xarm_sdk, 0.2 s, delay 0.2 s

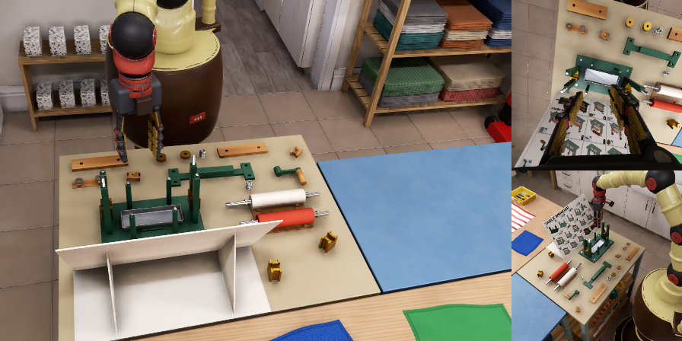R 515 -376 249, 0 -1 -100, 14 99 -1, 57. Base. Camera 1307 -782 1017, -53 51 -68, 62 78 11
arm.set_servo_cartesian([515.5, -376.0, 249.3, -179.7, 0.0, 172.0])
arm.set_gripper_position(368)
base.move(0.0, 0.0, 0.0)

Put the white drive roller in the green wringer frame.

arm.set_servo_cartesian([555.2, -280.6, 233.5, -179.8, -0.4, 191.8])
base.move(0.3, 0.0, 0.0)
